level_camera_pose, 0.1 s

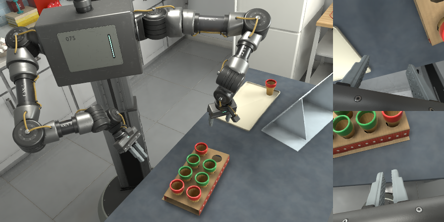R -201 932 852, 53 79 -31, -51 0 -86, 13. L 133 911 1011, -8 96 28, -96 -1 -26, 68. Base. Camera 1905, -7 63 77, 99 11 0
R450733463553579469449500414013 L533728503492596528404499474068 B500500500

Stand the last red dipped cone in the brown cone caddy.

L545728516492596528403500474068
